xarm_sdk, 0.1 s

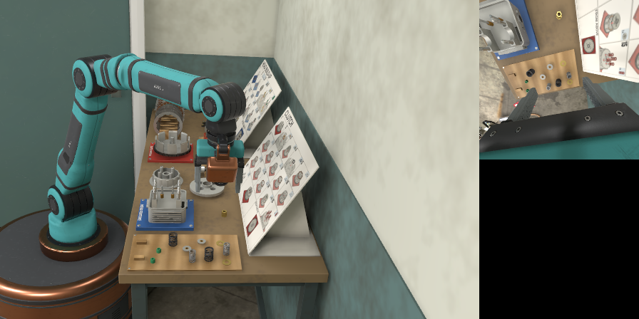R 490 -660 177, 0 2 -100, 99 -14 -1, 88. Camera 265 -1710 776, 23 87 -44, 97 -22 7
arm.set_servo_cartesian([489.6, -660.3, 176.9, -179.7, -0.9, 82.1])
arm.set_gripper_position(679)

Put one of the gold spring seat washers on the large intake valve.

arm.set_servo_cartesian([502.0, -674.8, 120.1, -179.8, -0.1, 82.1])
